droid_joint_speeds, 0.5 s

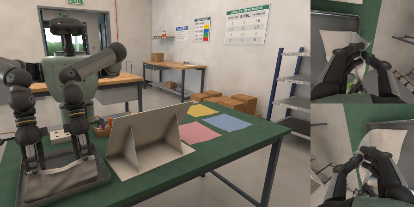R joints 113 24 -120 83 -56 4 -37, 711 -144 137, 41 7 -91, -90 -13 -41, 0, tips 0 -7 144, 23 4 145, 0 11 147, -23 4 144. L joints 113 1 -121 74 -63 6 -9, 690 14 135, 40 6 -91, 91 12 41, 0, tips 0 6 143, 23 -4 145, 0 -11 147, -23 -4 144. Torso joints 681. Base. Camera 1372 21 537, -88 36 -30, 38 92 0

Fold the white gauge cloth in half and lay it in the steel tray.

[-0.01, 0.06, 0.00, 0.13, 0.02, -0.09, 0.04, 1.00, 0.000, 0.000, 0.000, 0.000, 0.000, 0.000, 0.000, 0.000, 0.000, 0.000, 0.000, 0.000, 0.01, 0.01, -0.03, 0.14, 0.04, -0.07, 0.11, 1.00, 0.000, 0.000, 0.000, 0.000, 0.000, 0.000, 0.000, 0.000, 0.000, 0.000, 0.000, 0.000, 0.001, 0.000, 0.000, 0.000]
